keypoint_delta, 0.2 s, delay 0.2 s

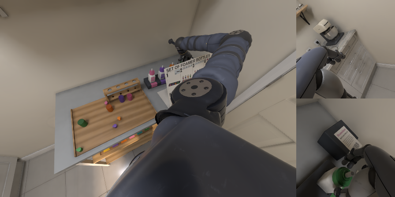R 279 506 713, 1 100 -1, 78 0 62, 50, tips 15 14 124, 24 79 125, 6 79 125, -10 41 65, -21 39 59. L -553 315 -188, -33 94 10, 90 34 -26, 96, tips 15 12 123, 21 -106 124, 4 -106 125, -13 -107 122, -28 -104 102. Base. Head -54 55. Camera 631, 0 82 57, 100 0 0

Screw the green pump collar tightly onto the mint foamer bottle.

R500501499538499473460499532t500500500i500501500r500500500l500501501 L500500501499499499499499499 B500500500 E500500
